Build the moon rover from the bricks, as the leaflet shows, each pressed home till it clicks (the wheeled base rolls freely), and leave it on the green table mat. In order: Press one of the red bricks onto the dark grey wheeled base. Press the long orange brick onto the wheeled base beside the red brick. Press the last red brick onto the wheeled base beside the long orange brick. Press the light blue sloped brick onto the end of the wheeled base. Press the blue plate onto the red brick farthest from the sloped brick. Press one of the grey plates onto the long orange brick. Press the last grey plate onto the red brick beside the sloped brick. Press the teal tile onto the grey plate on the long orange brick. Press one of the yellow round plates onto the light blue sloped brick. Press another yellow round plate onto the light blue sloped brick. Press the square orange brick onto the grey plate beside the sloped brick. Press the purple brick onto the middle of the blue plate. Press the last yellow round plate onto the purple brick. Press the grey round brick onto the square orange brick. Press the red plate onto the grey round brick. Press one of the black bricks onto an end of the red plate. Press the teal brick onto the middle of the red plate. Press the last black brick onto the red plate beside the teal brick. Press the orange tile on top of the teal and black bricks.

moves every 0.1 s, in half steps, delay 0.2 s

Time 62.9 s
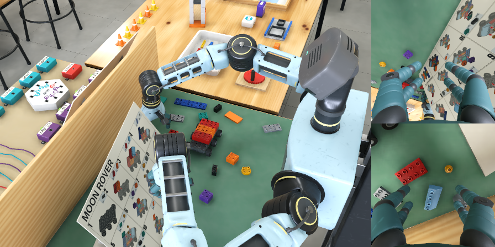C545 R459758503495600506421500439086t518448631i519551631m481551631r481449631e536687513 L479722412494597525403500476043t519530631i519471631m481470631r481530631e498676324

R490486503518422524500e529480533
R490494503517416528500e535482540
R493496504514416531500e542492548
R495496504508416533500
R495496506504416532500
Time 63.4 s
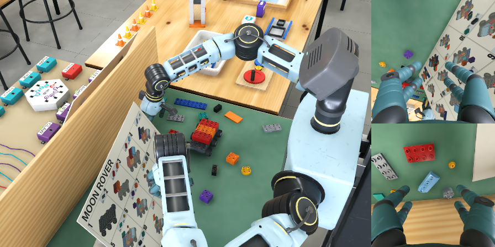C545 R456750504473596511462500407087t518448631i519551631m481552631r481448631e543680521 L478722412494597525403500476043t519530631i519471631m481470631r481530631e498676324

R495496506500416534500
R497502509497416532500
R498510509493422531500
R500524508492442523500
R502534506494468514500
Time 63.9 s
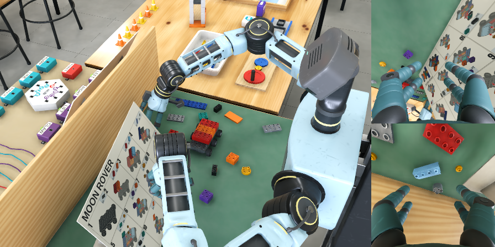C545 R454750504451587488523500403087t518448631i519552631m481552631r481448631e554686532 L479722412494597525403500476043t519530631i519471631m481470631r481530631e498676324

R501530502498486507500
hold
hold
hold
hold
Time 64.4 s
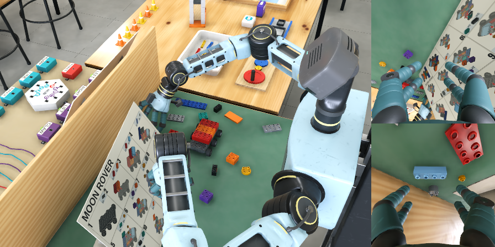C545 R454755505448582476542500409087t518448631i519552631m481552631r481448631e555692534 L479722412494597525403500476043t519530631i519471631m481470631r481530631e498676324

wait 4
R504508505500502500500t500505500i500495500m500495500r500504500
R505520509500504500500
R505528511500506500500t500505500m500495500r500504500
R505528509t500501500i500499500m500499500r500500499
R504526505500504500500t500504500i500494500m500493500r500506500
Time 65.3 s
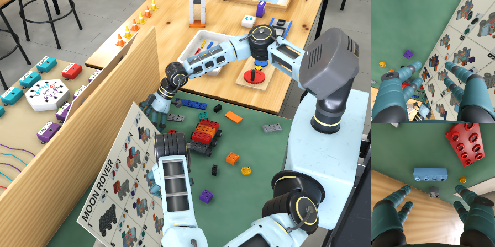C545 R454757505448582476542500409081t518452631i519549631m481549631r481450631e555693534 L479722412494597525403500476043t519530631i519471631m481470631r481530631e498676324

R503522503t500501500i500498500m500498500r500503500
R502516501t500504500i500494500m500493500r500506500
Rt500499500i500501500m500501500r500501500
Rt500499500r500499500
hold
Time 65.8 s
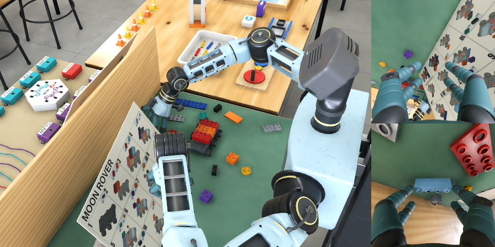C545 R454762507447582477539500408071t518456631i519543631m481543631r481456631e555695534 L479722412494597525403500476043t519530631i519471631m481470631r481530631e498676324

R504498499
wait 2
Rt500512500i500488500m500488500r500512500
hold
Rt500512500i500489500m500488500r500512500
Rt500499500i500501500m500488500r500512500
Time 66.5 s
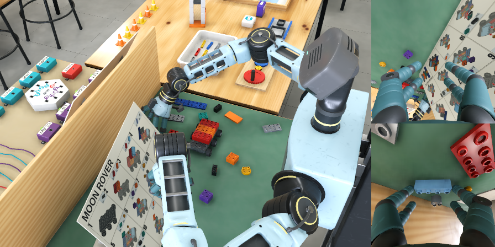C545 R454762507447582478539500408064t518460631i519541631m481541631r481459631e555695534 L479722412494597525403500476043t519530631i519471631m481470631r481530631e498676324

Rm500488500r500512500
Rm500488500r500512500
Rt500506499i500493499m500495498r500505498
Rt500517497i500476496m500483494r500518494
Rt500527494i500462490m500472487r500528487
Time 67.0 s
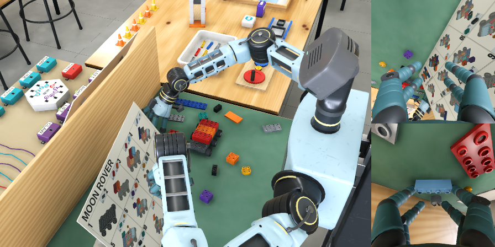C545 R454762507447582478539500408061t518462631i519540631m481523631r481477631e555695534 L479722412494597525403500476043t519530631i519471631m481470631r481530631e498676324

Rt500527493i500459487m500471486r500529486
Rt500529492i500456485m500479489r500521489
Rm500486493r500514493
Ri500457486
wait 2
R504478499500498500500
R511458495500496500500
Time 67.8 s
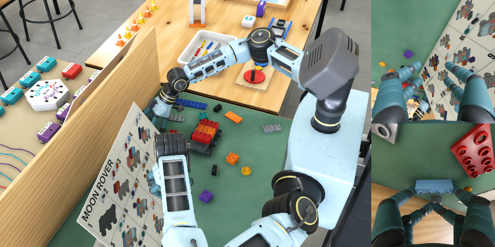C545 R454762507447582478539500408057t518466630i519539631m481505625r481495625e555695534 L479722412494597525403500476043t519530631i519471631m481470631r481530631e498676324

R534442481500484500500
R561442467500472500500
R586446453500458500500
R602454444500450500500e559488530
R609460440498446499500e558488526
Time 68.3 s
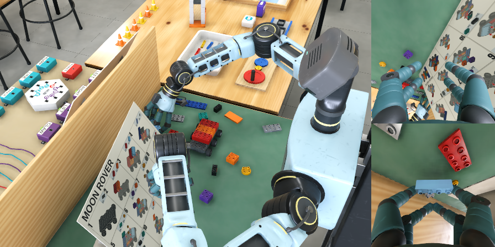C545 R462753502450582471551501414057t518466630i519539631m481505625r481495625e562691538 L479722412494597525403500476043t519530631i519471631m481470631r481530631e498676324

R613462437498446499500
R613462437498444499500
R613464437499444498500
R605476441499448498500
R595492448499454498500
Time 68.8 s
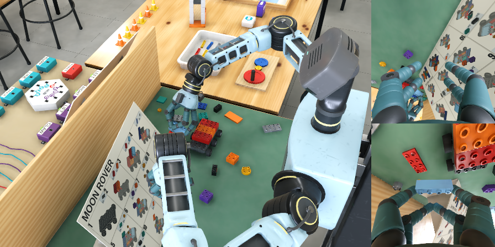C545 R483745491463582456577501436057t518466630i519539631m481505625r481495625e572689543 L479722412494597525403500476043t519530631i519471631m481470631r481530631e498677324

R567514465498468499500
R536526481
R514526492499492498500
hold
hold
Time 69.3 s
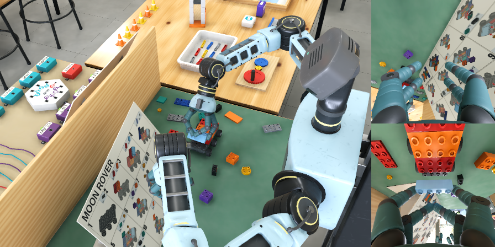C545 R498746482475582448590500457057t518466630i519539631m481505625r481495625e579691545 L479722412494597525403500476043t519530631i519471631m481470631r481530631e498676324

hold
hold
hold
hold
hold
hold
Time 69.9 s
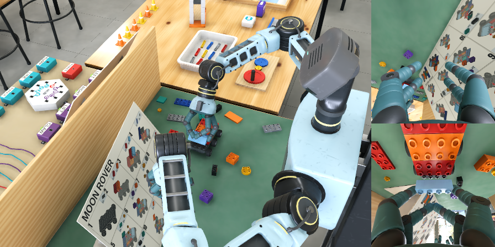C545 R498747482476582448591500458057t518466630i519539631m481505625r481495625e579691545 L479722412494597525403500476043t519530631i519471631m481470631r481530631e498676324

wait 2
R501504498500498500500
R501508498498498499500
R501518498
R502524499
R502524501
R504520501
R504516501
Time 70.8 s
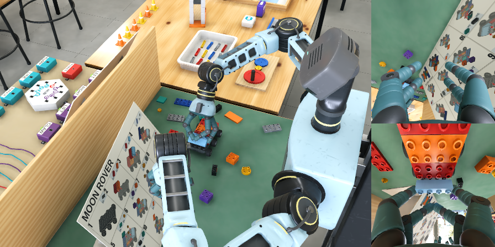C545 R498750482477582447591499458057t518466630i519539631m481505625r481495625e578693544 L479722412494597525403500476043t519530631i519471631m481470631r481530631e498676324

R502512501
R502508501
R502506499
R502506499
R501510498
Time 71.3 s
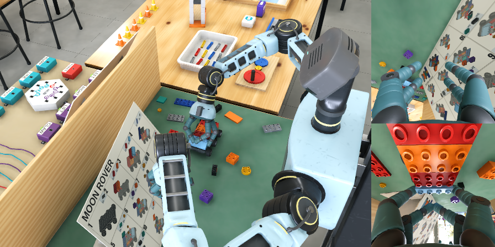C545 R498753482477582447591499458057t518466630i519539631m481505625r481495625e578694544 L479722412494597525403500476043t519530631i519471631m481470631r481530631e498676324

R501512498
R501516498
R501520498
R501522498
R501522498499500496500
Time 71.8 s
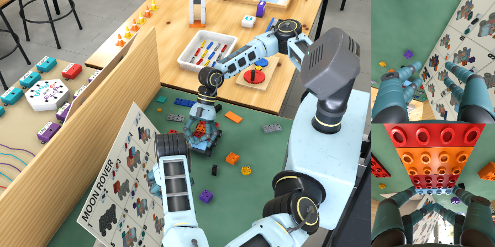C545 R498754482477582447591499458056t518466630i519539631m481505625r481495625e578694544 L479722412494597525403500476043t519530631i519471631m481470631r481530631e498676324

R501518498498500494500
hold
hold
R504508501501500502500
R507500502501500504500
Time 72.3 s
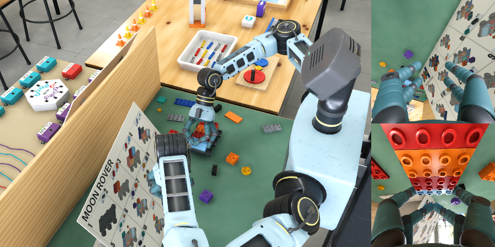C545 R497755482478582447591497458056t517466630i519539631m481505625r481495625e576694544 L479722412494597525403500476043t519530631i519471631m481470631r481530631e498676324

R505498503
hold
hold
R503500497
hold
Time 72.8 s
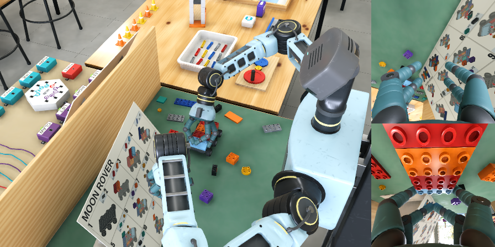C545 R498755482477582448591499458056t518466630i519539631m481505625r481495625e577694544 L478722412494597525403500476043t519530631i519471631m481470631r481530631e498677324

hold
hold
hold
Rt500519496i500470493m500491495r500509495
Rt500504500i500493500m500498499r500502499
R502498499t500499500i500502500m500501500r500498500
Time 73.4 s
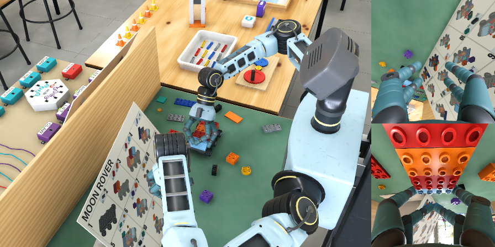C545 R498755482477582448591499458057t518466630i519539631m481505625r481495625e578694544 L479722412494597525403500476043t519530631i519471631m481470631r481530631e498676324

R502494499t500497500i500504500m500503500r500497500
R502476499t500494500i500507500m500509502r500491502
R502454501500498500500t500483500i500517499m500532505r500468505e502478499
R501436516502486499500t501487500i500512499m500534505r500467505
R498432536504470499500t501496500i500505500m500528503r500472503
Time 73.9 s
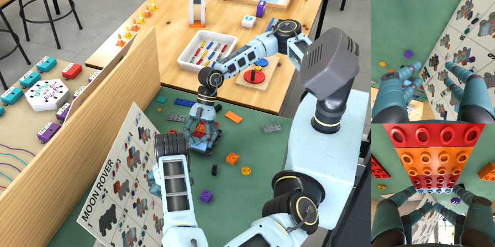C545 R498754482477582448591499458065t518462630i519543631m481509626r481491626e578694544 L479722412494597525403500476043t519530631i519471631m481470631r481530631e498676324

R496454562508448498500t500503500i500496500m500516501r500485501
R496482585510428499500i500492500r500492500
R497504599512416498500m500504500
R496512606513410500500i500496500
R499514607513408502500
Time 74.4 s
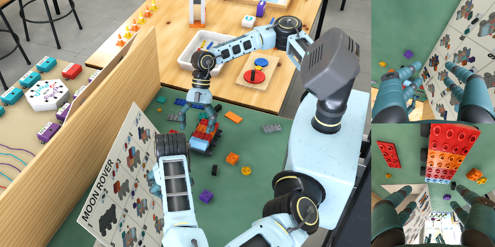C545 R498743491491584447598499482081t518453631i519550631m481544631r481456631e575690544 L479722412494597525403500476043t519530631i519471631m481470631r481530631e498676324

R500512602514412504500m500501500r500499500
R501510573509438503500
R501506539
hold
hold
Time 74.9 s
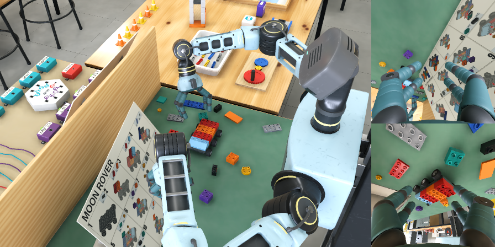C545 R497746512519588457591500542076t518453631i519546631m481546631r481454631e564691539 L479722412494597525403500476043t519530631i519471631m481470631r481530631e498676324

R502500499502498499500
hold
R502498499
hold
R502502520503484503500t500513500i500487500m500488500r500512500
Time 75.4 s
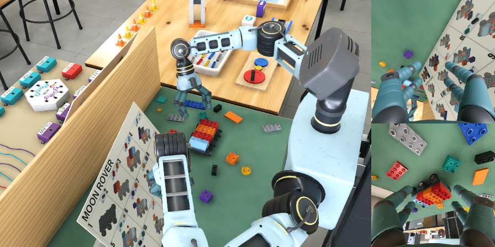C545 R497746514522589459589500546076t518453631i519546631m481546631r481454631e562691538 L479722412494597525403500476043t519530631i519471631m481470631r481530631e498676324

R502508556506456505500
R499512588509430508500t500503500i500498500m500498500r500502500
R499514607509416510500t500507500i500489499m500489499r500512499
R498518611510412512500t500503500i500497500m500496500r500504500
R498524611508414512500t500510499i500486498m500486498r500514498
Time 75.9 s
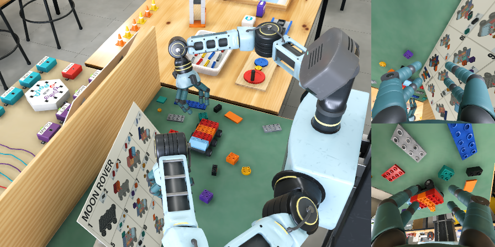C545 R497748524528591468574500567058t518463631i519537631m481538631r481462631e557692536 L479722412494597525403500476043t519530631i519471631m481470631r481530631e498676324

R501532592507428510500t500502500i500498500m500497500r500502500
R501538560506454507500t500499500i500502500m500502500r500498500
R503536530503476503500i500505501m500505501r500495501
R501524510
hold
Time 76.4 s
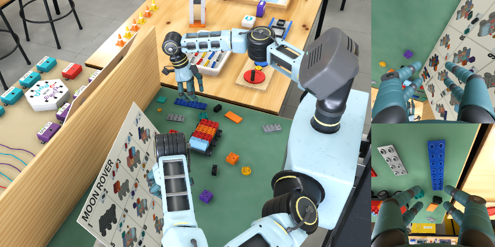C545 R497753542533594487534501594044t518469631i519530630m481529631r481471631e553693533 L479722412494597525403500476043t519530631i519471631m481470631r481530631e498676324

hold
hold
hold
hold
hold
hold
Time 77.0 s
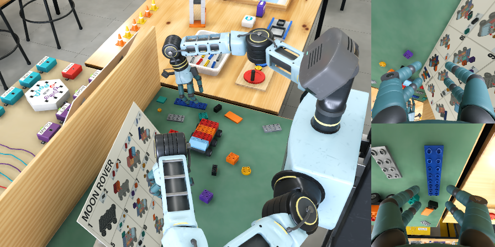C545 R497756544533594489530501595049t518467631i519533631m481533631r481467631e553694532 L479722412494597525403500476043t519530631i519471631m481470631r481530631e498676324

hold
R502514501502500501500t500505501i500495500m500495500r500505500
R502530501502502501500
R502540501i500495500m500495500r500505500e494514493
R504536501t500506498i500490498m500490498r500510498e492512494
R502524499t500502500i500499500m500499500r500501500e494506493
Rt501500500i500500501m500501500
Ri500503501m500503501r500497501
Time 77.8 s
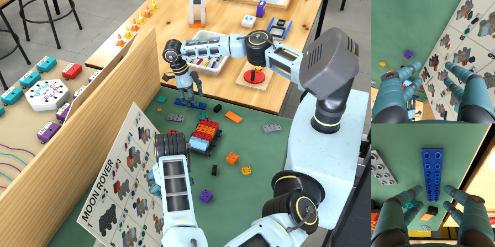C545 R497762544533594489531500595038t518473631i519527631m481527631r481473631e552696532 L479722412494597525403500476043t519530631i519471631m481470631r481530631e498676324

Rt500499500m500501500
R504498499
hold
Rt500512500i500487500m500488500r500512500
Rr500513500
Rt500512500i500487500m500488500r500513500
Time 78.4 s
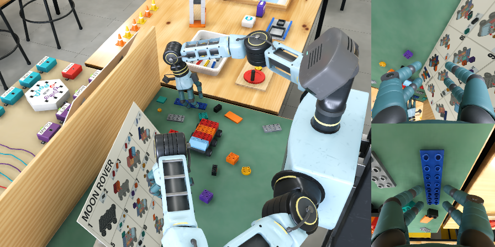C545 R497763544532594489531500595037t518473631i519527631m481527631r481473631e552696532 L479722412494597525403500476043t519530631i519471631m481470631r481530631e498676324

Rt500503499i500495498m500496499r500505498
Rt500507498i500489496m500490497r500510496
R502500499i500491497m500493498r500507497
Rt500507498i500491497m500493498r500507498
Ri500489496m500495498r500505498
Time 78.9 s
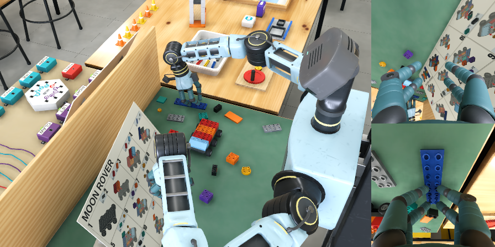C545 R497763544532594489531500595013t518485631i519515631m481510629r481490629e552696532 L479722412494597525403500476043t519530631i519471631m481470631r481530631e498676324

Rt500508497i500488495m500496498r500505498
Rt500509497i500487495m500495498r500505498
Rt500510496i500485494m500495497r500505498
Rt500511496i500484494m500494497r500506498
Ri500483493m500493497r500507497
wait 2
R501480498
R502462493
R503444474500504500500
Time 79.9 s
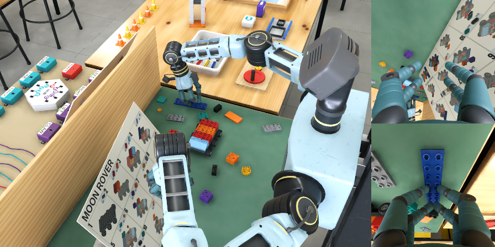C545 R497763544532594490531500595013t518485631i519515631m481507628r481495628e552696532 L479722412494597525403500476043t519530631i519471631m481470631r481530631e498676324

R504438451500510500500
R503440428500514500500
R502448418500516500500t500514494i500479490m500489494r500511494
R503462428499514498500t500517493i500475488m500486493r500514493
R502474445498510499500t500519491i500472485m500483490r500517490
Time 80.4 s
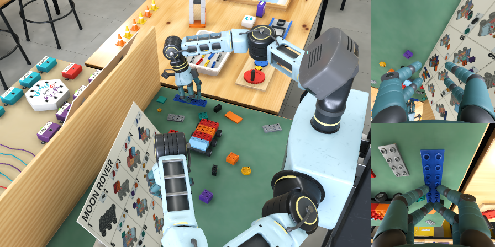C545 R497753538531594489535500594013t518485631i519515631m481507628r481495628e555692534 L479722412494597525403500476043t519530631i519471631m481470631r481530631e498676324

R503484468498506499500t500520490i500470483m500481488r500518488
Rt500519491i500472485m500483490r500516490
Rt500513495i500480491m500491496r500508496
Rt500511495i500482492m500493497r500506497
hold
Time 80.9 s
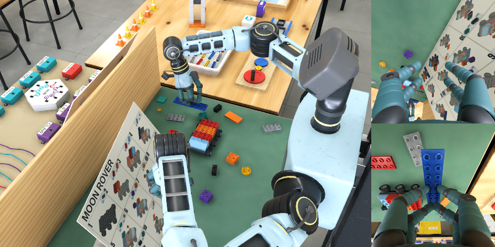C545 R497748527531594486541500591013t518486631i519515631m481506628r481496627e556689535 L479722412494597525403500476043t519530631i519471631m481470631r481530631e498676324

hold
B495500500
B483499500
B469499500
B460499500
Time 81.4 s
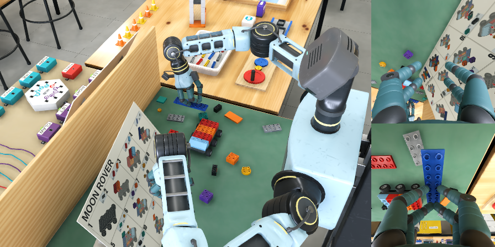C545 R498748526532594486541500591013t518485631i519515631m481507628r481495628e559689534 L480722412494597525403500476043t519530631i519471631m481470631r481530631e501676323

B461499500
B474499500
hold
hold
hold
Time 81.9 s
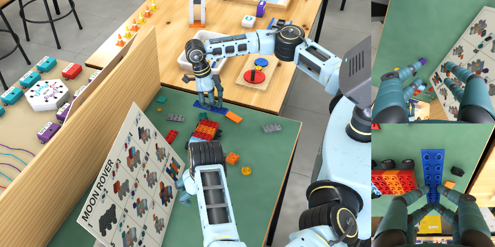C545 R515746519530594486541500591013t518485631i519515631m481507628r481495628e572689528 L498721405493596525403499476043t519530631i519471631m481470631r481530631e514676318

hold
hold
hold
hold
hold
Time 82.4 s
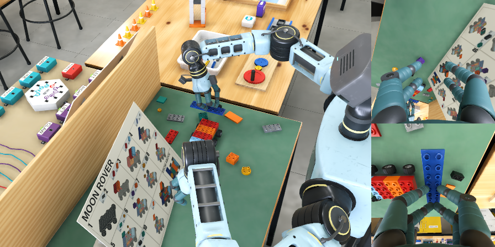C545 R513748521531594486541500591013t518485631i519515631m481507628r481495628e572689528 L495722406494597525403500476043t519530631i519471631m481470631r481530631e514677318

hold
hold
hold
R505488475
R504480451
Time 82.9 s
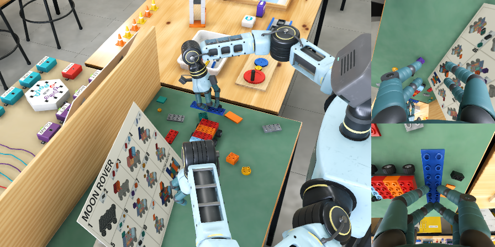C545 R513748521531594486541500591013t518485631i519515631m481507628r481495628e572689528 L494722406494597525403500476043t519530631i519471631m481470631r481530631e514676318

R502472418
R504474403
R505496421t500513495i500480491m500491495r500509495
R505518453t500515494i500477489m500487493r500512494
R504526480t500517492i500473486m500484491r500515491
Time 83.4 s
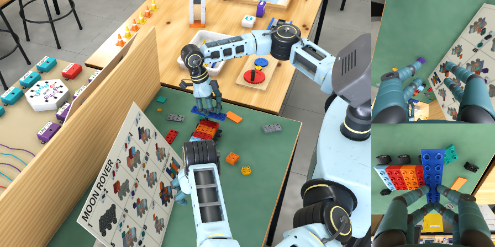C545 R513744508531594486541500591013t518485631i519515631m481507628r481495628e572688528 L494722406494597525403500476043t519530631i519471631m481470631r481530631e514676318

R503516495t500512495i500481492m500492496r500507496
Rt500512496i500482492m500493497r500507497
hold
Rr500507497
hold
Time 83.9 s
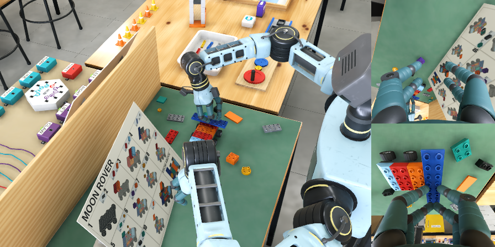C545 R513747504531594486541500591013t518486631i519515631m481506628r481495628e571689527 L494722406494597525403500476043t519530631i519471631m481470631r481530631e514676318

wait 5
R500502500
R498504501
R498506501500502500500
R500506500
R502506499
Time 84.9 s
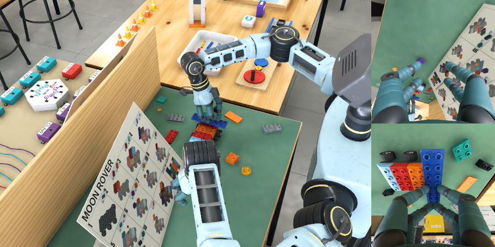C545 R513748504531594486541500591013t518486631i519515631m481507628r481495628e571689527 L495722406494597525403500476043t519530631i519471631m481470631r481530631e514676318

R502506499
hold
R502504499
R504506499
R504510499
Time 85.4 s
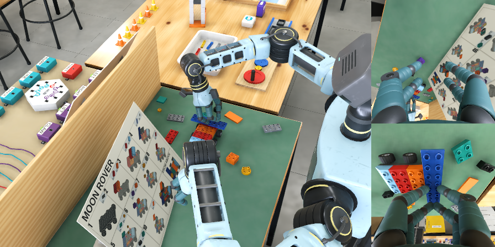C545 R513749504531594485542500591013t518486631i519515631m481507628r481495628e570690527 L495722406494597525403500476043t519530631i519471631m481470631r481530631e514676318

R504514499i500480491m500491495r500509495
R504518499t500515493i500477489m500488493r500512493
R506522500t500517492i500473486m500484491r500515491
R506524500t501520490i500470484m500482489r500518489
R506522500505500496500t501522489i500467481m500479487r500521487
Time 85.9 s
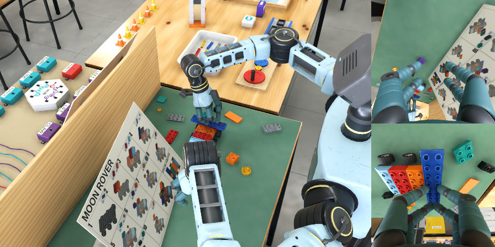C545 R512750504530594486542500591013t518486631i519515631m481506628r481495627e570690527 L495722406494597525403500476043t519530631i519471631m481470631r481530631e514676318

R506518500510500493500t501524487i500465478m500476484r500523484
hold
Rt500523488i500464478
R505508503496500499500r500523485
R504500505488500502500
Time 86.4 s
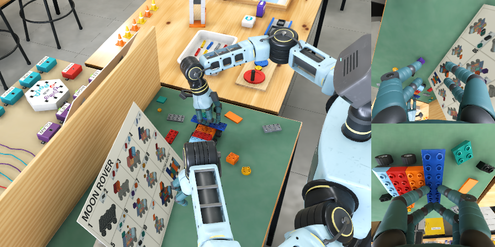C545 R512751503532594491542495591013t518487629i519517631m481506627r481496627e569690526 L495722406494597525403500476043t519530631i519471631m481470631r481530631e514676318

R504498505
R503498503
hold
hold
R503502497502500499500t500520491i500467482m500480488r500519488
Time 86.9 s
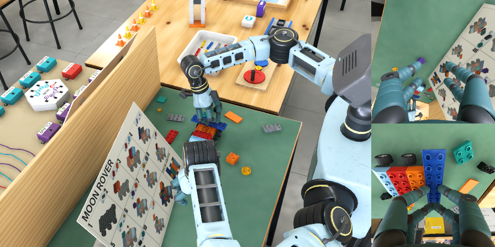C545 R513750504531594486542499591013t518487630i519516631m481506627r481496627e570691527 L495722406494597525403500476043t519530631i519471631m481470631r481530631e514677318

R504506499504498499500t500514495i500475489m500488494r500511494
R504510499t500510497i500481492m500493497r500506497
R504514501t500513495i500477490m500490495r500509495
R504518501t500515494i500474488m500486493r500513493
R506522500t500518492i500471485m500483490r500517490
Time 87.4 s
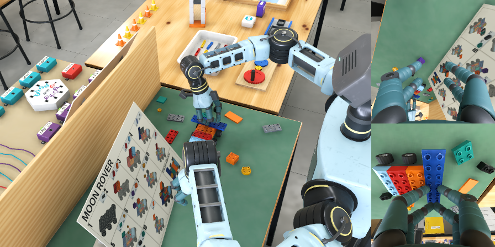C545 R513750504532594488541498591013t518486630i519516631m481506628r481495627e570691527 L495722406494597525403500476043t519530631i519471631m481470631r481530631e514676318

R506522500496500501500t500520490i500468482m500480487r500519488
R507522502t500522489i500465479m500478485r500522485
R505522503503500495500t500523488i500464478m500476484r500523484
R504522501512500490500
R504522499514500490500
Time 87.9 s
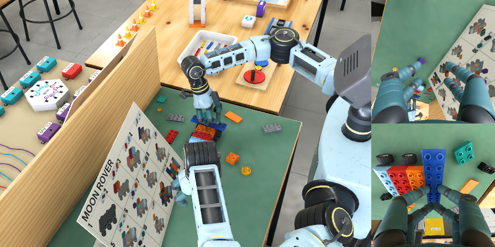C545 R513751503530595488541499591013t518486630i519516631m481506627r481495627e570691527 L495722405494597525403500476043t519530631i519471631m481470631r481530631e514676318

R504520499506500492500
R505510503495500497500
R504500507488500502500
R504498507489500503500
hold
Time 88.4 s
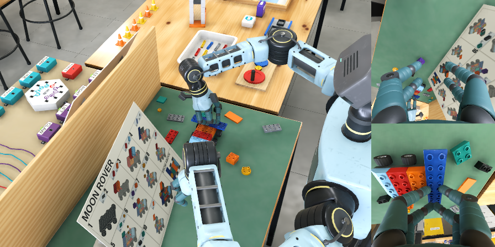C545 R512751503533594493541492591013t518488629i519518631m481505627r481495627e568690526 L495722405494597525403500476043t519530631i519471631m481470631r481530631e514676318

R502498499
hold
hold
Rt500517493i500469485m500484491r500516491
Rt500511496i500477491m500491496r500509496
